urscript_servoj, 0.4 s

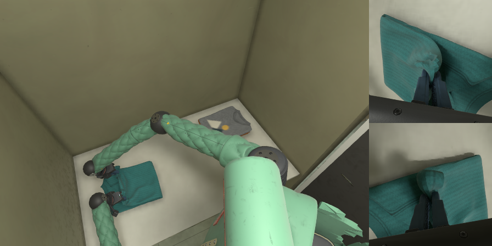R joints 75 15 -113 61 -99 87 91, 860 -133 100, -19 -43 -88, -59 -67 46, 7. L joints 24 14 -36 89 53 -89 0, 713 -20 100, -13 -47 -87, 58 67 -45, 7. Torso joints 929. Base. Camera 154 183 1404, 31 -53 -79, -88 -48 -2
servoj([1.3073, 0.2548, -1.9724, 1.0601, -1.7207, 1.5103, 1.5911]) # right
rq_move(238) # right
servoj([0.4255, 0.2485, -0.6360, 1.5573, 0.9195, -1.5600, -0.0015]) # left
rq_move(240) # left
set_torso([0.929])
set_base([0.000, 0.000, 0.0000])

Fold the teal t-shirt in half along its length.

servoj([1.2417, 0.1660, -1.9795, 0.8861, -1.7326, 1.4784, 1.5229]) # right
rq_move(245) # right
servoj([0.4197, 0.2453, -0.6304, 1.4552, 0.9306, -1.4940, -0.0797]) # left
rq_move(242) # left
set_base([0.000, 0.000, -0.0002])
